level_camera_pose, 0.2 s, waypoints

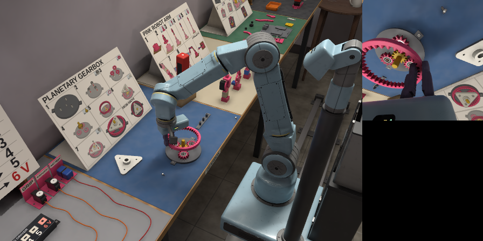R -58 826 911, 0 100 -1, -88 0 -48, 11. Base. Camera 900, -1 62 78, 100 1 0
R486707478500600499412500452011 B500500500

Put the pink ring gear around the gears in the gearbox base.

R486711478500600499412500452000
